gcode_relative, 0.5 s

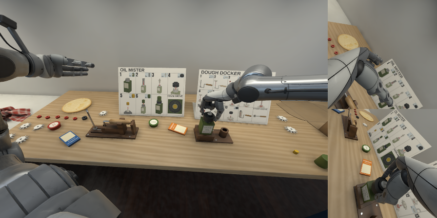R 604 91 139, -1 -1 -100, 29 96 -2, 28, tips 13 18 134, 16 79 135, 7 47 70, -11 45 62. L 377 546 357, 91 -32 -24, -24 -92 32, 104, tips 9 10 133, 25 -112 135, 6 -113 135, -11 -113 131. Base. Camera 128 48 493, 69 42 -59, 52 -86 0

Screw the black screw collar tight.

T1 G91 G1 X0.6 Y-0.1 Z-1.2 A0.2 B0.0 C-43.4 S13.4
T1 M100 (middle) 0.0 1.0 -0.9
T1 M100 (ring) 0.0 0.8 -1.0
T2 G91 G1 X0.2 Y-0.4 Z0.1
